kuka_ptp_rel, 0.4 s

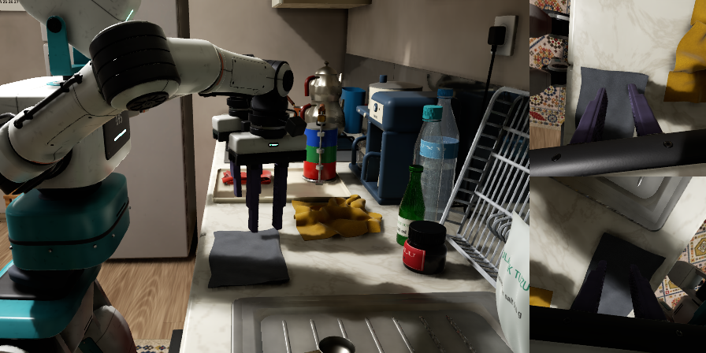R joints 125 34 -116 102 -61 82 130, 434 -155 109, -3 0 -100, -95 -32 2, 35. L joints 105 22 -87 103 103 -94 11, 405 44 109, 4 0 -100, 95 32 4, 33. Torso joints 334. Base. Camera 389 -973 446, 5 96 -29, 100 -5 0

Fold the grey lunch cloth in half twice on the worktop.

R: PTP_REL {A1 0.60, A2 0.47, A3 0.35, A4 1.32, A5 0.30, A6 0.55, A7 -0.42}
L: PTP_REL {A1 0.49, A2 0.48, A3 0.53, A4 2.29, A5 0.53, A6 -0.09, A7 3.12}
L: GRIP(36.4)
